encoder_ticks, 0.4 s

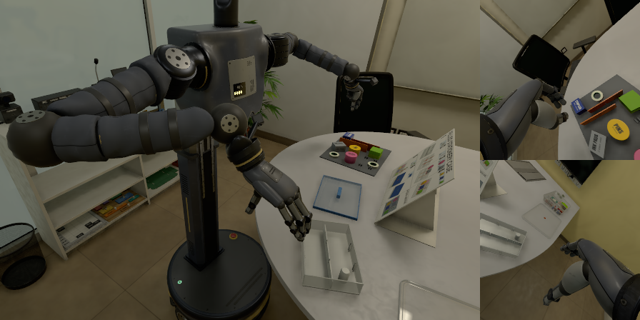R joints 49 79 -52 134 59 -65 42, 443 -273 310, 0 0 -100, 97 25 0, 96, tips 15 -12 123, 21 106 124, 4 106 125, -13 107 122, -28 104 102. L joints 95 116 -113 102 41 -69 92, 245 730 229, 0 6 -100, 0 -100 -6, 14, tips 15 -32 125, 23 -61 125, 7 -61 125, -10 -40 66, -22 -39 59. Torso joints 781. Base. Camera 653 -647 705, -55 66 -52, 76 65 2
2605,2945,1459,3568,2720,1314,2529,96,15,-12,123,21,106,124,4,106,125,-13,107,122,-28,104,102,3131,3364,762,3205,2516,1268,3098,14,15,-32,125,23,-61,125,7,-61,125,-10,-40,66,-22,-39,59,781,0,0,2048

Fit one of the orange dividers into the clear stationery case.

2600,2964,1461,3565,2735,1334,2511,96,15,-12,123,21,106,124,4,106,125,-13,107,122,-28,104,102,3130,3356,745,3191,2512,1281,3113,14,14,-32,124,23,-61,125,7,-62,125,-10,-41,66,-21,-39,59,781,0,0,2048
